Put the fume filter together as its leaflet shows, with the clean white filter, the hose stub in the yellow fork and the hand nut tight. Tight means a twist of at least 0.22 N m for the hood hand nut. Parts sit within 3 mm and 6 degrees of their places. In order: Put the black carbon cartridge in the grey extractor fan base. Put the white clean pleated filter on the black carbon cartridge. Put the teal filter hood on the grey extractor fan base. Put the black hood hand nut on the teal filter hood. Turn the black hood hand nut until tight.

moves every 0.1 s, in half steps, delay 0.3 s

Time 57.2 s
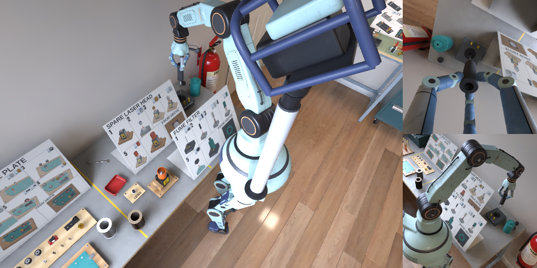C554 R479706510500600500428500431027t500478646i518510646m481510646e525605447

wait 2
R501510497502500499500
R500524496504500500500
R501534497
R501540497
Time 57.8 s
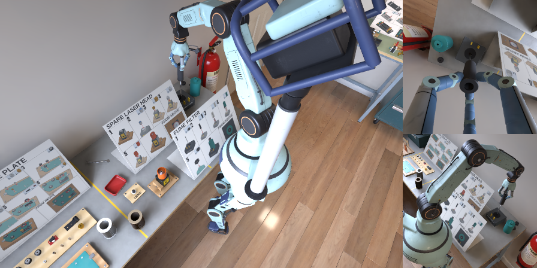C554 R479707510500600501428501431027t500478646i518510646m481510646e525605447

R500554500
R500568500
R500578500
R500582500
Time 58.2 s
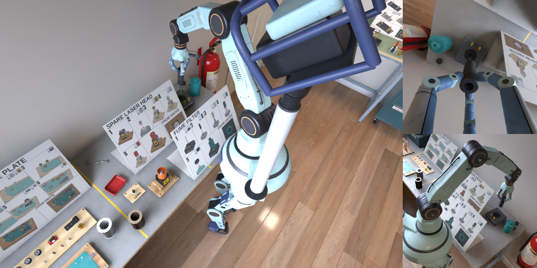C554 R480716510500600502428501431027t500478646i518510646m481510646e523607449

R500576500t500509496i493494496m508494496
R500566500
R500546500
R500532500
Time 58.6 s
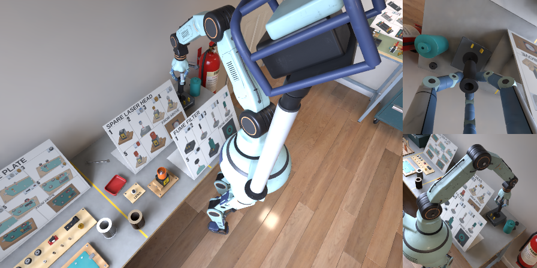C554 R480733510500600502428501431027t500478646i518510646m481510646e518615454

R500524500
R500520500
R500510500
hold
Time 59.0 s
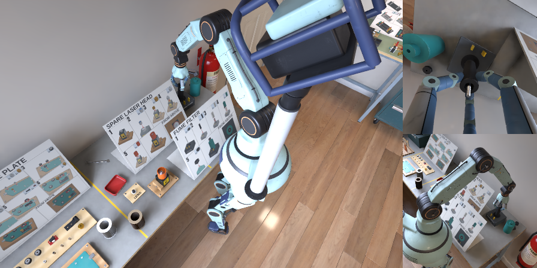C554 R479742510500600502428501431027t500478646i518510646m481510646e516619457

hold
R500500500t500506497i494495497m506495497
Rt500502499i498498499m502498499
Rt500499500i501501500m499501500
Rt500497500i503502500m497502500
Rt500495500i504503500m496503500
Rt500494500i505503500m495503500
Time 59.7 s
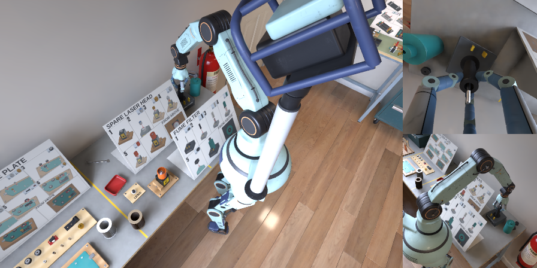C554 R479743510500600502428501431030t500477646i520511646m480511646e515620458

hold
Ri503502501
hold
hold
R500484500t500493500i506504500m494504500
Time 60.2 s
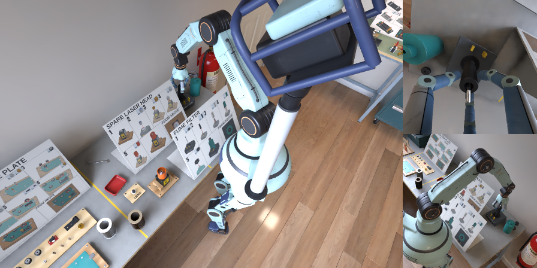C554 R479743510500600502428501431041t500471646i524514646m475514646e515620458

R500464500t500484501i514508500m486509501
R502438499
R500418496500504500500t500490500m490506500
R494406483500512500500
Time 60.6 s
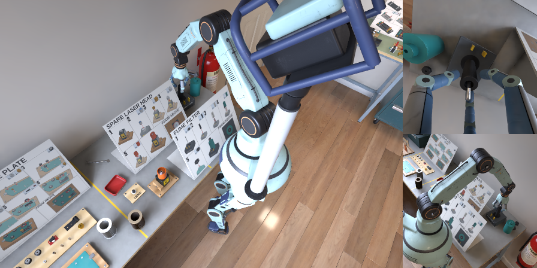C554 R479738510500600502428501431061t500461647i533519647m467519647e516618456

R486404469500522500500
R482408455500530500500
R478418444497534499500
R473430433497536499500
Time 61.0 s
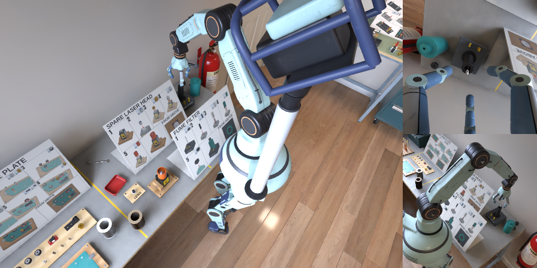C554 R478720506500600503422502438075t500454646i539523647m461523647e521607448

R468446424498536501500
R468464415498536501500
R467478409498536501500
R465492404498536501500
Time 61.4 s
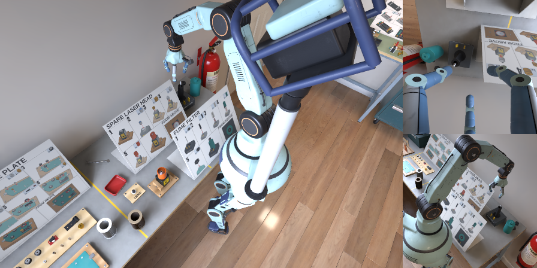C554 R473704492500600503408501460075t500454646i539523647m461523646e525599436

R463504400498536501500
R462512398498534501500
R463518400498532501500
R464522402496532502500
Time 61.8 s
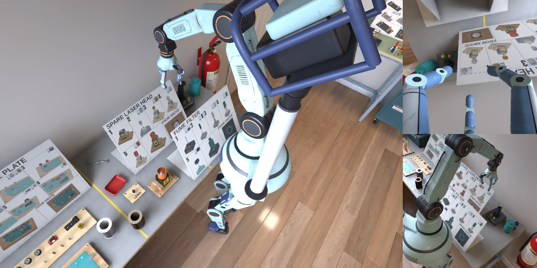C554 R465702471500600503401501487075t500454646i539523647m460523646e525595425

R465524404496532502500
R466528401498532501500
R466530401498530501500
R467530404498530501500
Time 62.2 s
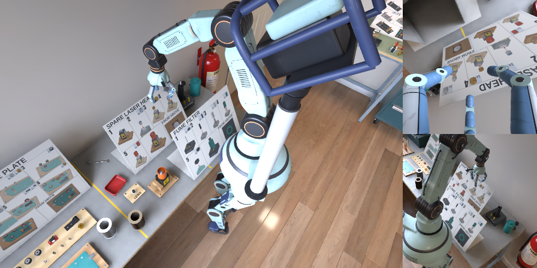C554 R457706450500600502401500511075t500454646i539523647m460523646e522595419

R466532403498530501500
R466532403499532503500
R466530403499532503500
R466530403498532501500
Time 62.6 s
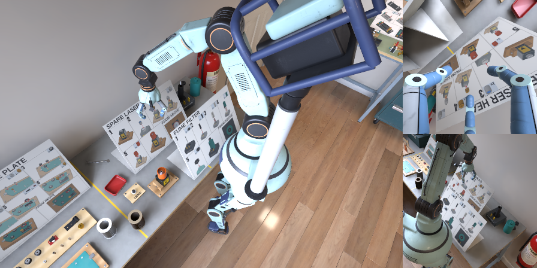C554 R449714425501600502407500537075t500454646i539523647m460523646e516597412

R466528403498532501500
R468528402496532502500
R468528402496532502500
R467530400498532501500
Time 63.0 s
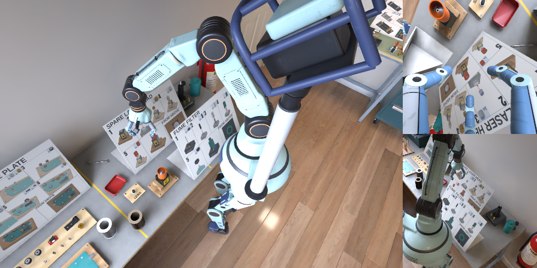C554 R442720404501600502419500558075t500454646i539523647m460523646e509601404

R467530400498532501500
R468528402499532503500
R467528404499532503500
R468530402498532501500
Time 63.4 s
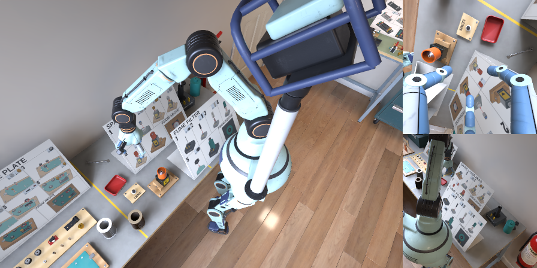C554 R436726385501600501433500574075t500454646i539523647m460523646e501607395

R468530402498532501500
R466530403498532501500
R468530402498532501500
R467530400498532501500
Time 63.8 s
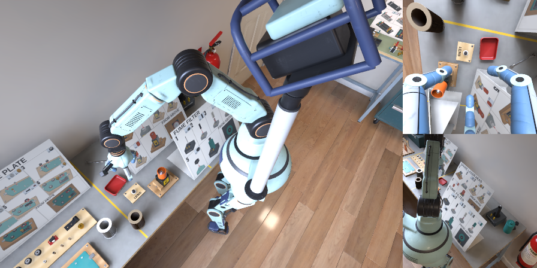C554 R429732363501600501453499588075t500454646i539523647m460523646e493616384

R466530403499530503500
R468530402499532503500
R469528404498532501500
R473526415498528501500
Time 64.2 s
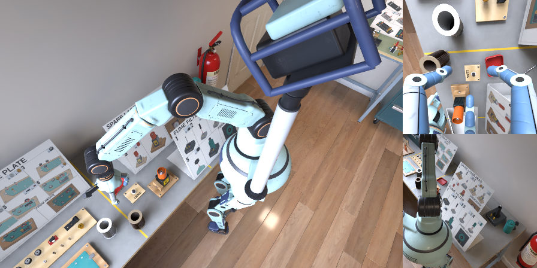C554 R421739342501600501475499597075t500454646i539523647m460523646e487629372

R475524425498524501500
R483516448499516503500
R487510466499510503500
R495504485498506501500
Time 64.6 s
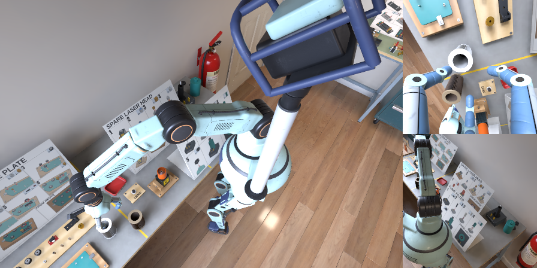C554 R415744323501600501497499600075t500454646i539523647m460523646e483646361

hold
R500500500
hold
hold
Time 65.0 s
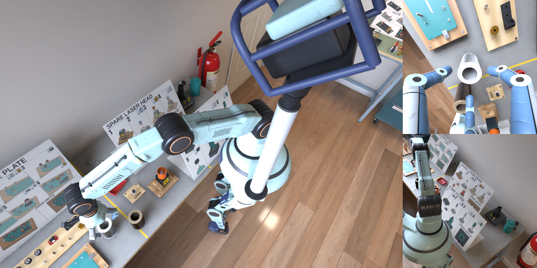C554 R414746318500600500502500600075t500454646i539523647m460523646e483651359

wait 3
R500512500
R501526502t500505500i496498500m504497500
R501538502
R501542502
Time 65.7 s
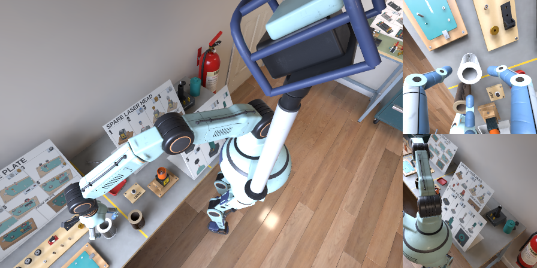C554 R414747318500600500502500600075t500454646i539523647m460523646e483651359

R500538500t500503499i495497499m505497499
R500526500t500500501i500499500m501500500
R500516500t500500501i500499500
Rt500500501
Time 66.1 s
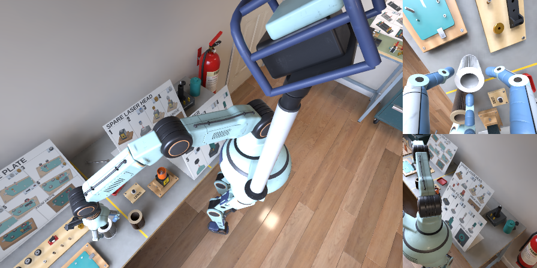C554 R414755318500600500502500600064t500460646i534520646m465520646e482656358

Ri500501500
R500498500t500506499i496498500m504498500
hold
Rt500506500i496498500m504497500
Rt500505500i496498500m504497500
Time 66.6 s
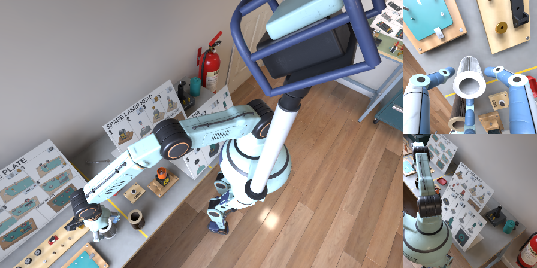C554 R414757319500600500502500600065t500460647i535520646m465520646e481657358

Rt500504500i496498500m504497500
Rt500502500i496498500m504498500
Rt500502499i498498499m502499499
Rt500506498i494496498m507496498
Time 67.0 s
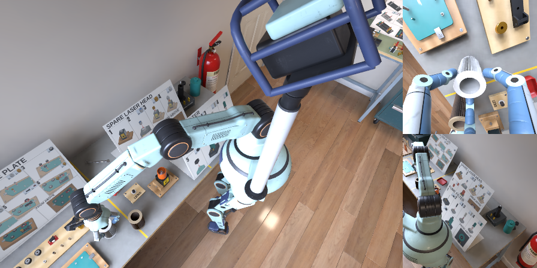C554 R414757319500600500502500600054t500466647i530518647m469518647e481657358

Rt500510497i490494496m511494496
Ri489494496m511493496
hold
hold
R503486505
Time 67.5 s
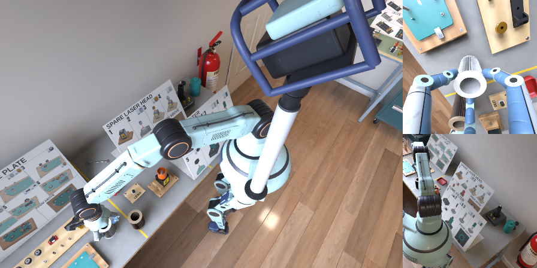C554 R414757319500600500502500600051t500468646i529517646m471517646e481657358

R505470513500502500500i490494497
R515462539500508500500
R527460567500512500500
R535458583500514500500
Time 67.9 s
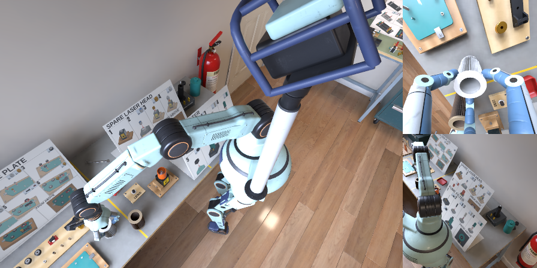C554 R414755319500600500502500600051t500467646i529517646m471517646e482653359

R537458591500516500500
R539460595502518499500
R539460595501516497500
R539460595501516497500
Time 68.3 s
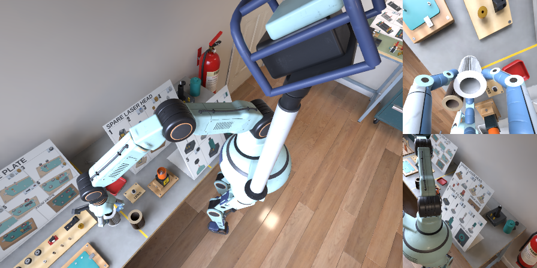C554 R420746334499600500512500599051t500467646i529517646m471517646e486634369

R538462597502518499500
R537462596502518499500
R539462595501516497500
R539462595501516497500
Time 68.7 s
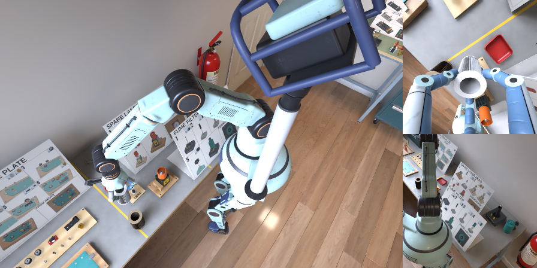C554 R430737358499600500526500597051t500467646i529517646m471517646e493618381

R537464596502516499500
R538462597502518499500
R539462595501518497500
R540462596501516497500
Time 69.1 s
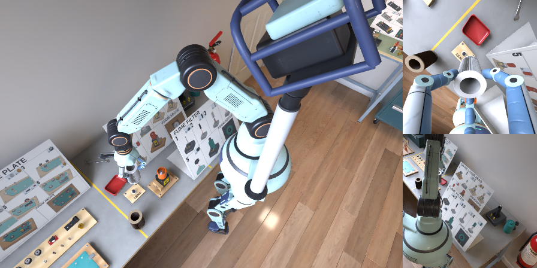C554 R437729376500600500537501593051t500467646i529517646m471517646e501607392

R540464596502516499500
R539464595502516499500
R537464596502518499500
R539464595502518499500
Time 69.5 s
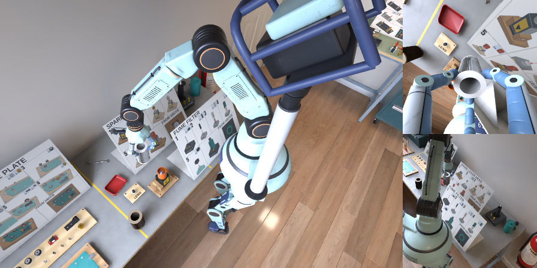C554 R447720399500600499550501587051t500467646i529517646m471517646e511599402

R543466597502516499500
R544468596502516499500
R547472593501516497500
R550472594501516497500
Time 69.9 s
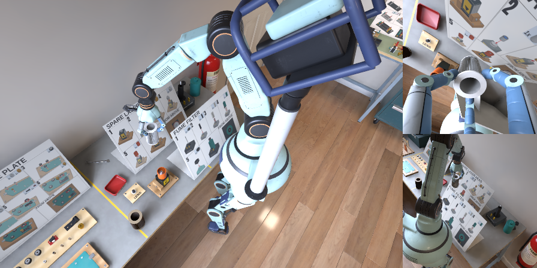C554 R456713420499600500561501580051t500467646i529517646m471517646e522594409

R550474594502518499500
R549474596502518499500
R547476597502516499500
R546478600502516499500
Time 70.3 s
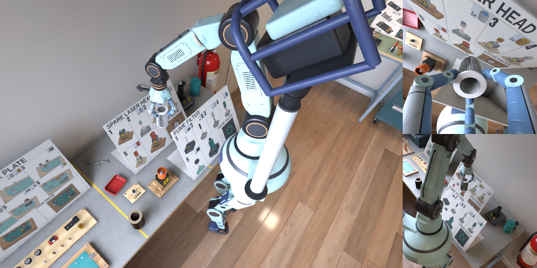C554 R466707438500600499569501572051t500467646i529517646m471517646e530591414

R546480600502518499500
R543482599502518499500
R538486602502516499500
R531494605501516497500
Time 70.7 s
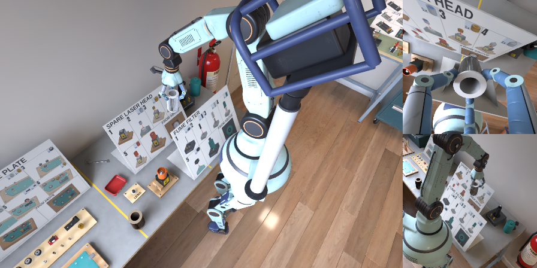C554 R476702459499600499578501563051t500467646i529517646m471517646e535590419

R521502608501518497500
R507510611502520499500
R493516606502518499500
R482522597502516499500
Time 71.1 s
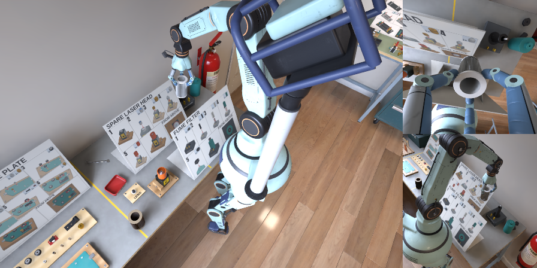C554 R484700481500600499585501552051t500467646i529517646m471517646e533593428

R475522584503514501500
R478518563503510501500
R483512538502506499500
R491508518502504499500
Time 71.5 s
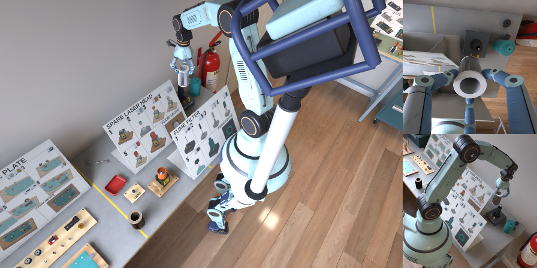C554 R483704503500600499592500540051t500467646i529517646m471517646e527602443

hold
hold
hold
hold
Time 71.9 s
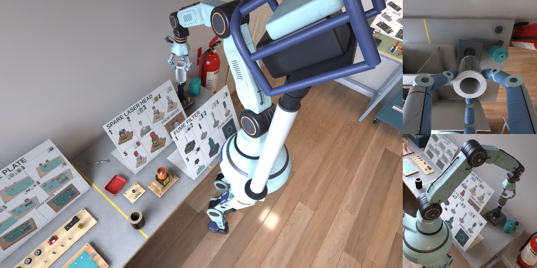C554 R480706510501600499593500536051t500467646i529517646m471517646e525605447

hold
hold
R499512498
R498526496
R498538496
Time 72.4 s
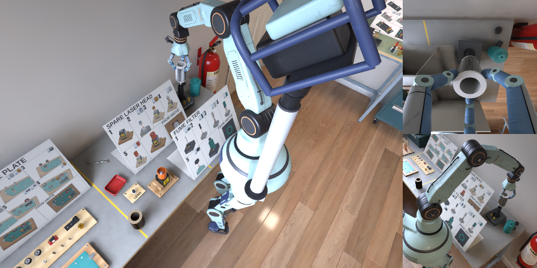C554 R480706510500600500593500536051t500467646i529517646m471517646e525605447

R499546498
R499542498
R500532500
R500522500
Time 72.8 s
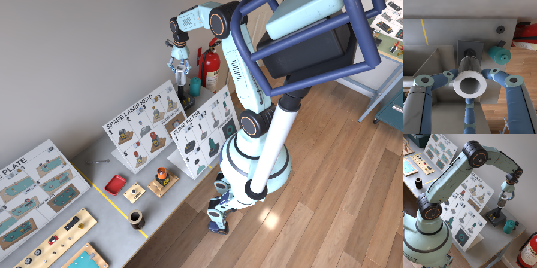C554 R480714510500600500593500536051t500467646i529517646m471517646e523607449

R500524500
R500534500
R500544500
R500556500
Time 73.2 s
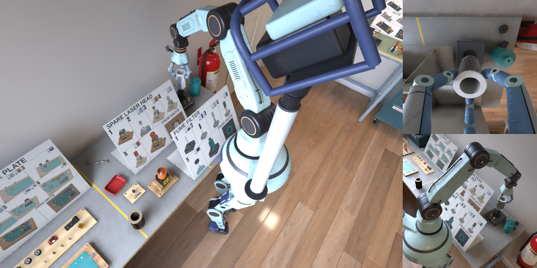C554 R480720510500600500593500536051t500467646i529517646m471517646e521610451

R500566500
R500562500
R500552500
R500538500i490493497m510493497
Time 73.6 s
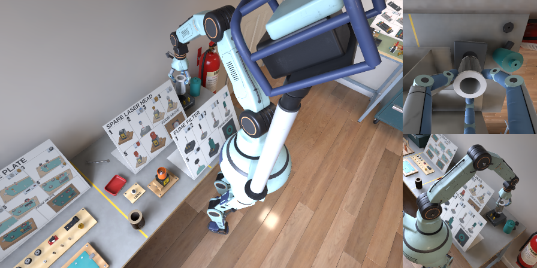C554 R480732510501600500593500536051t500467646i529517646m471517646e518615455

R499528498
R500520500
R502516499
R500508500
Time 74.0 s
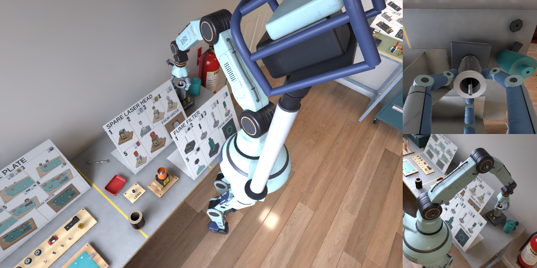C554 R479742510500600500593500536051t500467646i529516646m470517646e516619458

hold
hold
hold
hold
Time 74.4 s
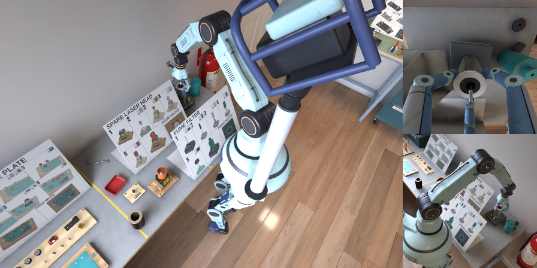C554 R479743510500600500593500536051t500467646i529516646m470517646e515620458

hold
R500502500t500505499i495497499m505496499
Rt500501500i499500500m501500500
Rt500498500i502501500m498501500
Rt500496500i504502500m497502500
Rt500492500i506503500m494503500
Rt500492500i506503500m494503500
Rt500495500i504502500m497502500
hold
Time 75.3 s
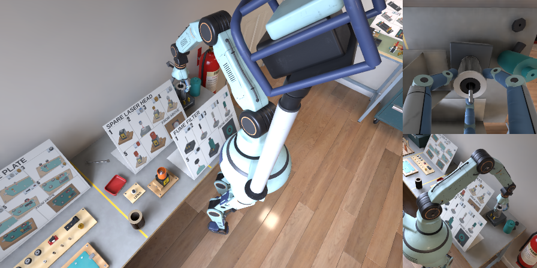C554 R479743509500600500593500536056t500464647i531518646m468518646e515620459

hold
hold
R500484500t500491500i508505500m492504500
R500466500
R500442500m493504500
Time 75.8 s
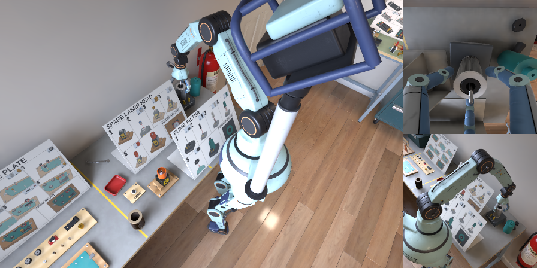C554 R479743510500600500593500536067t500458647i536520646m464521646e515620459

R504426503i503502500
R515424521500498500500
R531436543
R546468564498494501500
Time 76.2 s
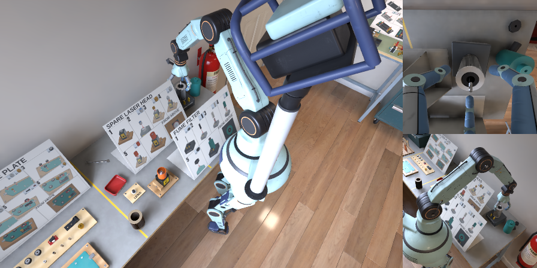C554 R480731510500600500593500536084t500450647i543525646m457525646e519614455

R555506573500492500500
R554540571499492498500
R551558566499490498500
R543562554502490499500
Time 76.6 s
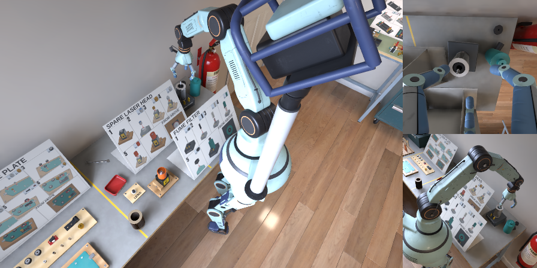C554 R489724522500600500592500540085t500450647i544525646m457525646e524614459

R538558544503490501500
R526542529
R517528520502496499500
R509514509
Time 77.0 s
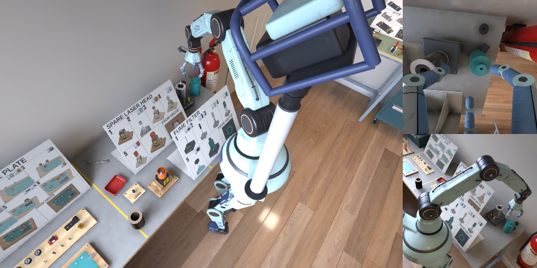C554 R498737534500600499589500547085t500450647i544525646m457525646e527624469

hold
hold
hold
hold
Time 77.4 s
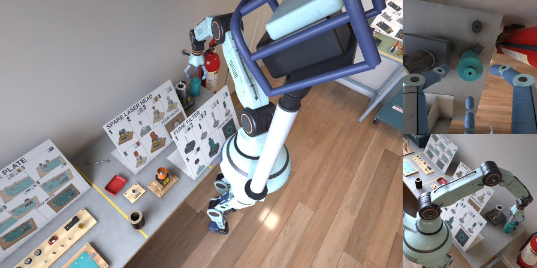C554 R501741537500600500588500548085t500450647i544525646m457525646e527627472

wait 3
R501512502
R499524503t500505500i496498500m504498500
R499534503t500504500i495497500m505497500
R498540501t500504500i496498500m504498500
